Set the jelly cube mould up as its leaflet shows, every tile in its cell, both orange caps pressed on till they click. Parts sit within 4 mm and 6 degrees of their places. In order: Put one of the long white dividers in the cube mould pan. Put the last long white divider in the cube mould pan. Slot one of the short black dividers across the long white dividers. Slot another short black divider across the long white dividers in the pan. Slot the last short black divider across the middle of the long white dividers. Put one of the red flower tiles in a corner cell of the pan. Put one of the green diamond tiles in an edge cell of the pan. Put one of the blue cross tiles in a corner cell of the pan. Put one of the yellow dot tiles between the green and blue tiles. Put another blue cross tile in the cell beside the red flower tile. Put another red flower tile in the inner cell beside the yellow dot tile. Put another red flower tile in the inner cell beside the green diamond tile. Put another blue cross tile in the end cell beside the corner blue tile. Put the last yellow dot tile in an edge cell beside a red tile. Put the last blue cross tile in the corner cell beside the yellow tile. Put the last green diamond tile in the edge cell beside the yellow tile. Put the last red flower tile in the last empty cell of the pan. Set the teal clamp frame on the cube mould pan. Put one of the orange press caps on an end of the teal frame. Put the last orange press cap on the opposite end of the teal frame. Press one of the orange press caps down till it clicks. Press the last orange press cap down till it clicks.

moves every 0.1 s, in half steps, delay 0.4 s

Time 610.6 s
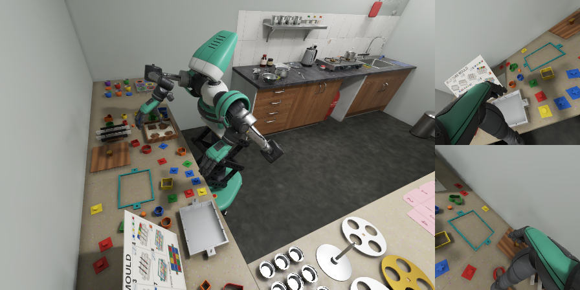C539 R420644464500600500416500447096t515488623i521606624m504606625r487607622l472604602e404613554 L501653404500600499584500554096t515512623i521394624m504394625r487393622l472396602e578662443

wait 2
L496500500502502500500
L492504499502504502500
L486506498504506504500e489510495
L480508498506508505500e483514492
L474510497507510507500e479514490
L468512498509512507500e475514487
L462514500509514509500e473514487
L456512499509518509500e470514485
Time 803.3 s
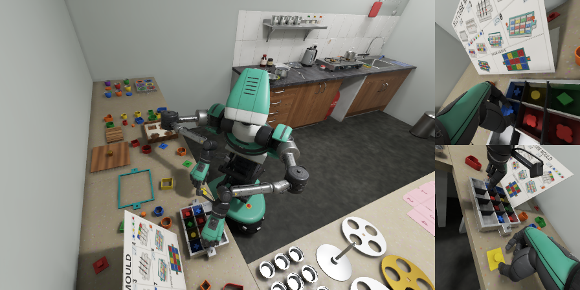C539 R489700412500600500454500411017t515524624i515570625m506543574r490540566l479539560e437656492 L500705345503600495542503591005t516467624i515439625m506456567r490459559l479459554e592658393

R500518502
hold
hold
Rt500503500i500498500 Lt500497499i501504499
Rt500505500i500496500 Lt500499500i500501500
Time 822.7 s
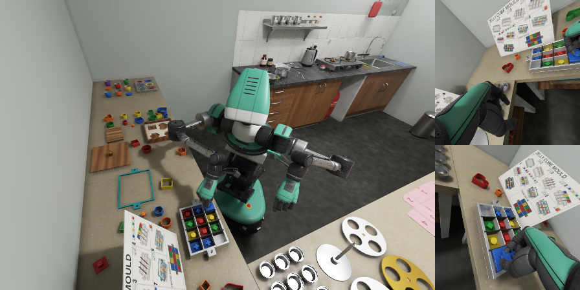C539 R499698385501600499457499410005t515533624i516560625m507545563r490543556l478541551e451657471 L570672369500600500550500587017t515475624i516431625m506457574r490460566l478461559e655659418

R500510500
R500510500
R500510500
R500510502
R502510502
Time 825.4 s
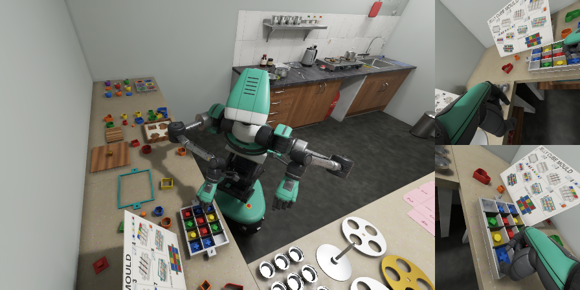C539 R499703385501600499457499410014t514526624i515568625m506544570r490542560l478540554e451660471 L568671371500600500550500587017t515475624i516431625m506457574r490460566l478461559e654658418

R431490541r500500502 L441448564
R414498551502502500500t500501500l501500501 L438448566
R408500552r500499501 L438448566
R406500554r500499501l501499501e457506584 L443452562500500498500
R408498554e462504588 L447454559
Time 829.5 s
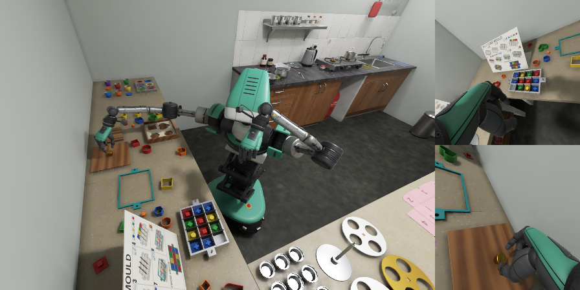C539 R350694469500600500454500411019t515523624i515571626m506543574r490540566l479539560e431662530 L534642407500600500550500587017t515475624i516431625m506457574r490460566l478461559e620630404

B528517530
B531518533
B534520536
B536521537
B536521538
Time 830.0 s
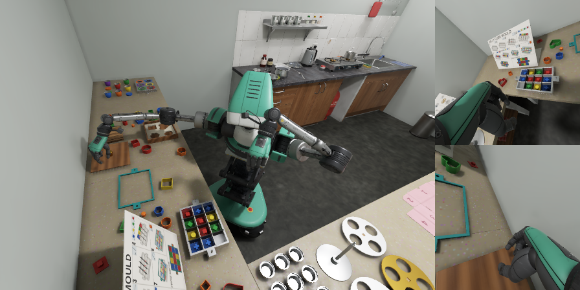C539 R354695443500600500460500408019t515523624i515571626m506543574r490540566l479539560e430662510 L542642394500600500544500590017t515475624i516431625m506457574r490460566l478461559e628630398

B536521539
B536522538
B535521536
B533519534
L500498502 B530517532
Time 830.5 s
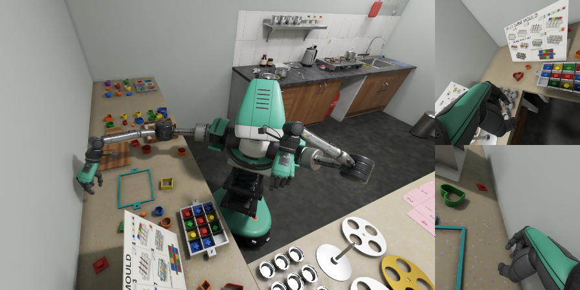C539 R367695393500600500473500404019t515523624i515571626m506543574r490540566l479539560e433662470 L560642370500600500531500595017t515475624i516431625m506457574r490460566l478461559e644630386

B527515529
B523513524
B518511519
B513508514
B508505509
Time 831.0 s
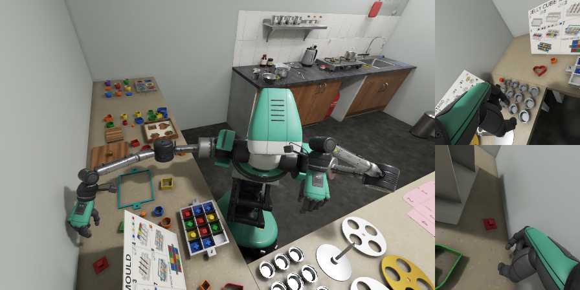C539 R386695346500600500486500401019t515523624i515571626m506543574r490540566l479539560e442662431 L581642349500600501518499598017t515475624i516431625m506457574r490460566l478461559e662630376

hold
hold
hold
hold
hold
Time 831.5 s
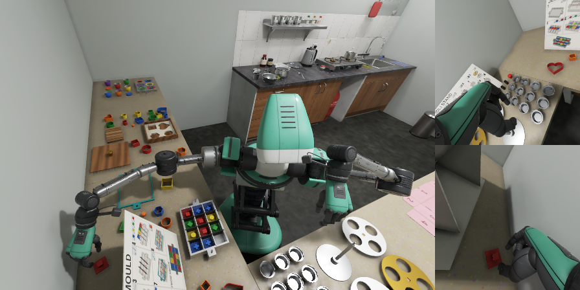C539 R398694324500600500493500400019t515523624i515571626m506543574r490540566l479539560e448662413 L592642340500600500511500599017t515475624i516431625m506457574r490460566l478461559e672630373

R506510497
R510522497
R508538499
R504550500
R500544500
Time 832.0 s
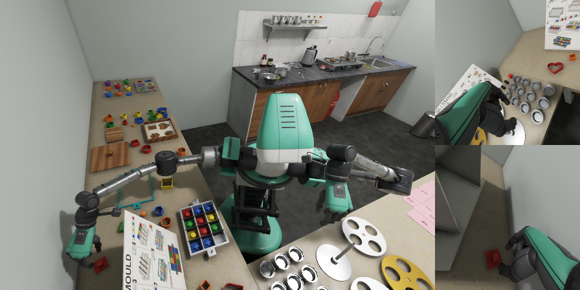C539 R398695324500600500493500400019t515523624i515571626m506543574r490540566l479539560e448662413 L592642341500600500511500599017t515475624i516431625m506457574r490460566l478461559e672630373

R500530502
R500514502
hold
hold
Rt500502500i500497500
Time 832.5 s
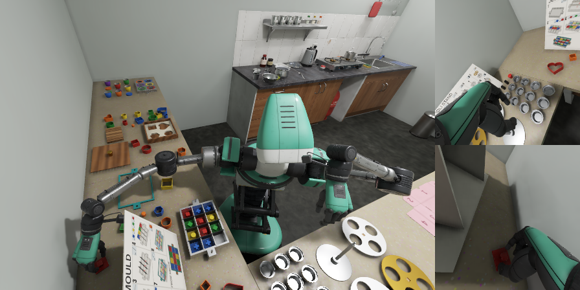C539 R400705323500600500493500400019t515523624i515571626m506543574r490540566l479539560e447665415 L592642341500600500511500599017t515475624i516431625m506457574r490460566l478461559e672630373

Rt500504500i500494500
hold
Rt499504500i500494500
Rt499503500i500494500
Rt499503500i500494500
Rt500501500
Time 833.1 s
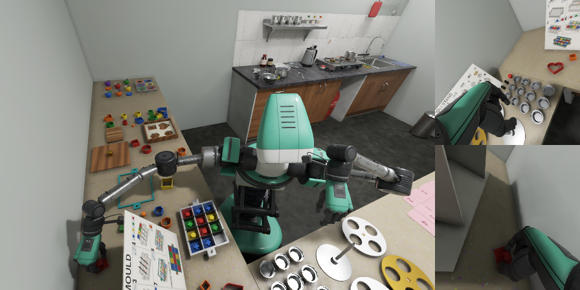C539 R400707323500600500493500400014t516526624i515567626m506543574r490540566l479539560e447665415 L592642341500600500511500599017t515475624i516431625m506457574r490460566l478461559e672630373

Rt501504499i501495498l500500499
Rt501508498i501492497m500500497r500500498l500500498
Rt502512497i502489496r500500497l501500497
R500496500t501512497m500500497
R500480500t501512497m500500497r500500497l501501497
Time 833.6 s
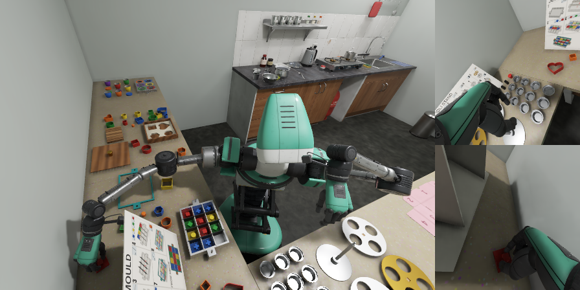C539 R400706323500600500493500400010t515528624i515562626m506543574r490540566l479539560e447665415 L592642341500600500511500599017t515475624i516431625m506457574r490460566l478461559e672630373

R500458500t501508498i501493498m500500497r500500497
R500430500t500504499i500496499m500500497l500500498
R500410500m500500497r500501497l500500498
R502422500502500500500m500500497r500501498l500501498
R502446500m500500498l500501499
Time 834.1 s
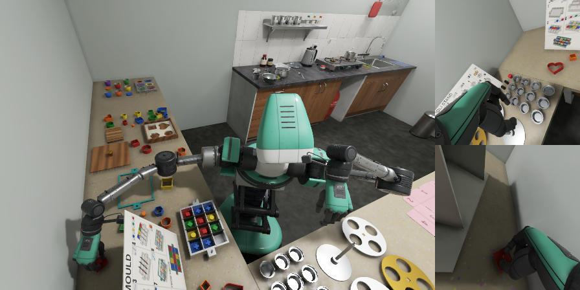C539 R400704323500600500493500400007t515530624i516560625m506544570r490540562l479539556e447665415 L592642341500600500511500599017t515475624i516431625m506457574r490460566l478461559e672630373

R500474498r500501500
R500492500
Rm500500501
hold
B499499500
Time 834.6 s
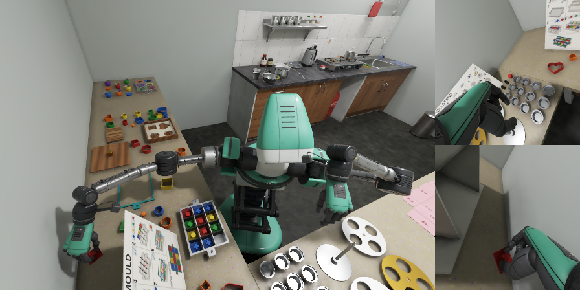C539 R400686323500600500493500400008t515529624i515561625m506544566r490541559l479540554e449660411 L592642341500600500511500599017t515475624i516431625m506457574r490460566l478461559e672630373

B493496500
B483490500
B472483500
B463478500
B457475500
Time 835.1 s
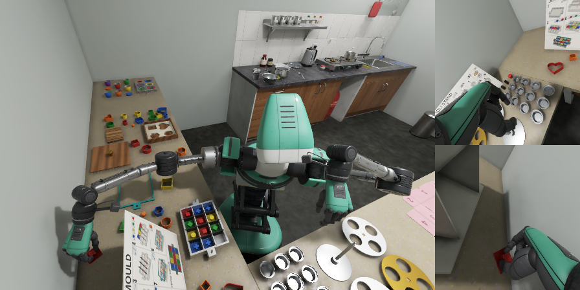C539 R400686324500600501493501400008t515529624i515561625m506544567r490542559l479540554e449659410 L592642341500600500511500599017t515475624i516431625m506457574r490460566l478461559e672630373

B456475500
B459477500
B466480500
B476486500
B488493500
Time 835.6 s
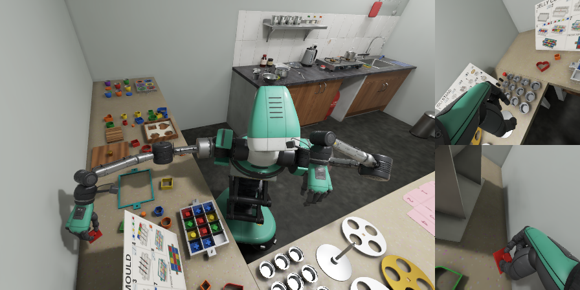C539 R391686343500600500493500400008t515529624i515561625m506544567r490542559l479540554e441659427 L583642361500600500511500599017t515475624i516431625m506457574r490460566l478461559e664630390

B497498496
B501500486
B501500473
B500500460
B499500449
